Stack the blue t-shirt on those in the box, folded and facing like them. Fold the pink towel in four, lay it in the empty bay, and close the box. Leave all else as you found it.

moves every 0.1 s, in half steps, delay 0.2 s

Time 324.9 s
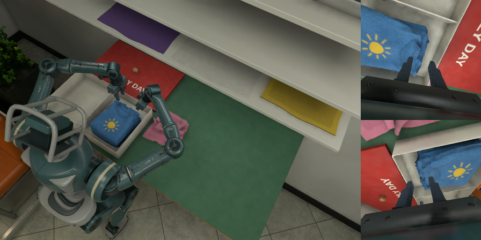C560 R464818450462591516452496413036e511778371 L436818465501600494549504587036e360762467

B500468501
B500466500
B499464500
B498463500
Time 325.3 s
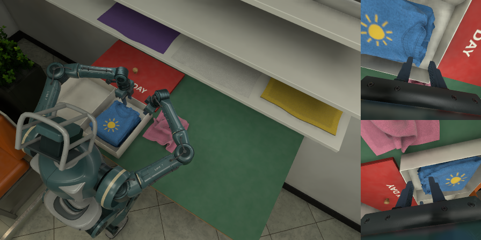C560 R475818443462591516452496412036e521778365 L447818458501600494548504587036e370762460

B499462500
B499462500
B499460501
B499461500
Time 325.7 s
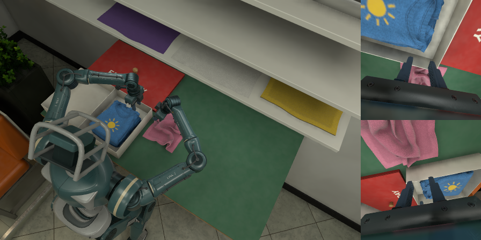C560 R488818434462591516452496412036e534778356 L461818449501600494548504587036e383762451

B499462500
B499463500
B499465501
B499467500
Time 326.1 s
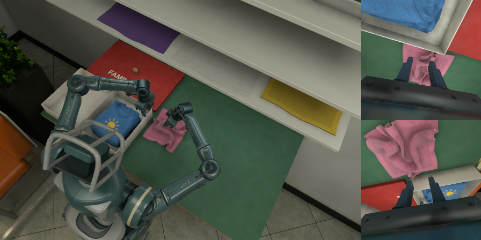C560 R502818425462591516452496412036e548778347 L475819440501600494548504587036e398762442

B499469500
B499471500
B499474501
B500478500
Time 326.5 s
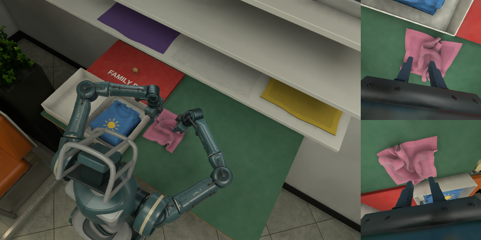C560 R514818417462591516452496412036e560778339 L486819432501600494548504587036e410762434

B500481500
B500484500
B499487500
B499491500
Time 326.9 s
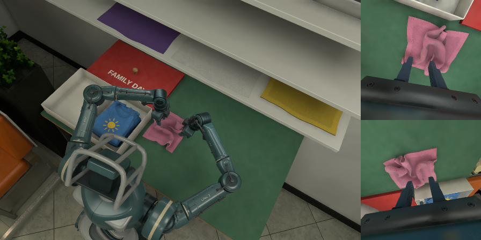C560 R522818412462591516452496412036e569778333 L494819427501600494548504588036e418762429

B500496500
hold
R499500501
hold
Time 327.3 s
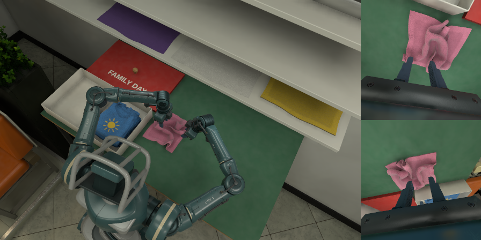C560 R524818410462591516452496412036e572778331 L497818425501600494548504588036e421762426

hold
hold
R490506496499500496503 L483504500501500499503
R478514491497502489509 L466508499504502499508
R463524485496504482500 L445516500506504500500
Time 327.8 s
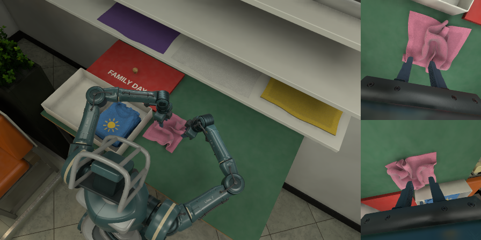C560 R524818410462591516452496412036e572778331 L497819426501600494548504588036e421762426

R459532481495504477504 L431524500507504499505
R459540481495504474500 L431534500509504497500
R459548481493506473500 L436540497509504497500
R466554482493506473500 L449550496508504500500e450512500
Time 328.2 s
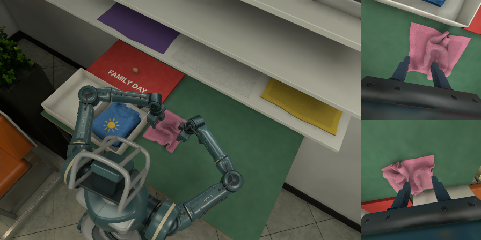C560 R518823407473595514450499413049e570776334 L486822425502600498550500587049e410763428

R475558485495504477500 L462558495507504499500e467516501
R479564487495502486500 L472568494e480522502
R482566490497500494500 L479572493e490528504
R487560493499500496500 L486568494
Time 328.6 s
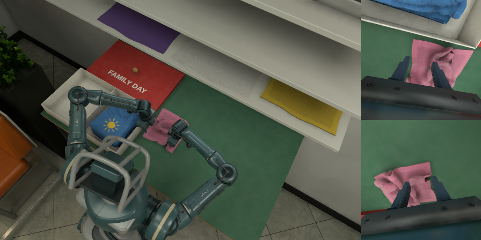C560 R511834403493599511447506415049e565775341 L475832425504600505553494585049e399766428

R492550497 L493558496
R496534499 L497542497
R500524500 L500528500
R500512500 L500514500
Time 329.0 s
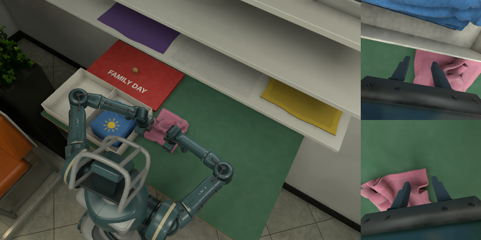C560 R508847402497599509447506415049e563780344 L471847423504600505553494585049e398772429

L500504500
hold
hold
R499514493 L496510496
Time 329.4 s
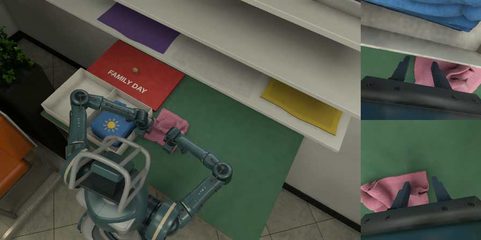C560 R507850402497599510447506415049e563782345 L471850423504600505553494585049e398774430

R497526489497500500500 L492520491
R497526491 L493524493
R500518497500500500500 L497518497
R500514500 L500512500
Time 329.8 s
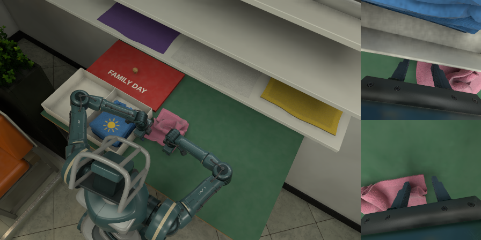C560 R507853400497600508447505415049e563783344 L470853422504600505553494585049e398775430

R500510500 L501508501
hold
L500504500
hold
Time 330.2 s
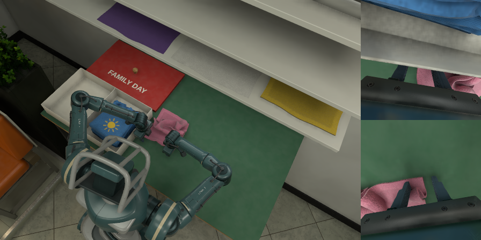C560 R507856400497600509447506415049e563785345 L470855422504600505553494585049e398776430

hold
R500502500
R500502500500500500495 L500504500500500500494
R503502503 L503504503
R503502506501500499489 L504504504500500500491
R504502507 L504504507501500499500
R504502507501500499493 L503502506501502499493
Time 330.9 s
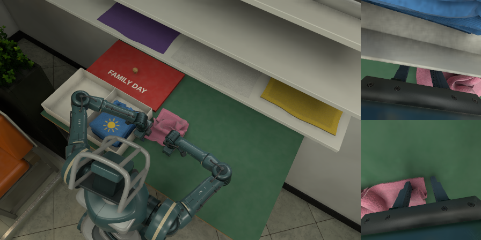C560 R507856400497600509447506415040e563785345 L471855422504600505553494585039e398776430

R505502509504500499500 L504504507503502497500
R504502507504500499492 L504504504503500500493
R505502509504500499500 L504504507504500499500
R504502507503500497493 L504502507503500497493
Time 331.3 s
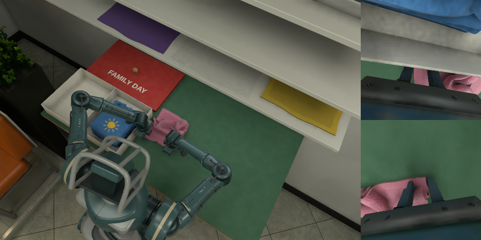C560 R508856401498599511447508415027e563785345 L471855424505600507553491584026e398776430

R505502509504500496500 L505502509504500496500
R504502507507500496492 L506504506506500497494
R504502507509500495500 L504502507509500495500
R504502507509500495495 L504502507509500495494
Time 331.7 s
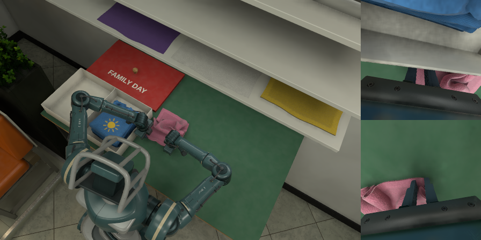C560 R509856403500599514448512416013e563785345 L472855425507599510553488584013e398777430

R505502509510500493500 L505504509510500493500
R505504509513500493500 L504504510511500492500
R506504506509500495500
R504504504 L497508506503498500503
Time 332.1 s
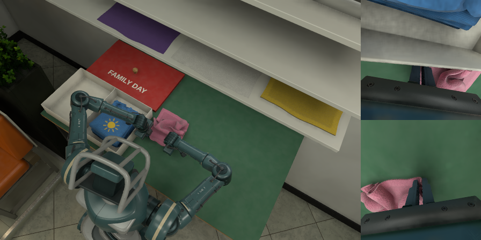C560 R510856404504598521448520417008e563784345 L474855426512598517552479583005e398776430

hold
L499506504501500501500
hold
L497504503
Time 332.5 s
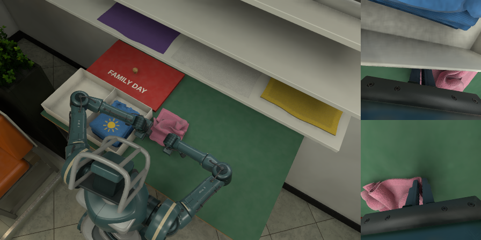C560 R510856404505597523449523417008e563784345 L474855426513597520551476582005e397777430

hold
hold
R501502501500500500500 L501502501500500500500
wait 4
R499502499503500500507 L499502501500500500495
R497502497506500503500 L499504501
R497504494508496511500
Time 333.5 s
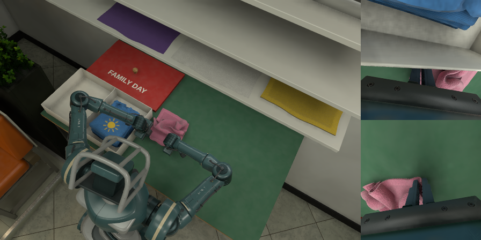C560 R510855404505597523449523417008e563784344 L474855426513597520552476582005e397777430

R499502496514494520500 L499504499
R500502497516492526500
R501502496515492527500
R501504496515492527500
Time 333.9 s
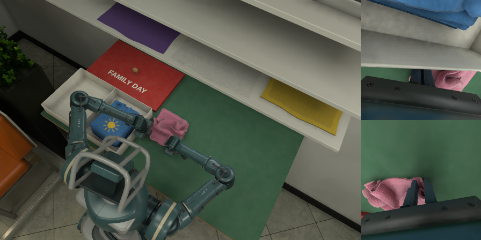C560 R510855404498595530449525418015e567785340 L474855427514597520552476582003e397777430

R501504499514492523493
R501504499507496513500
R503506503501498504494
R503504503
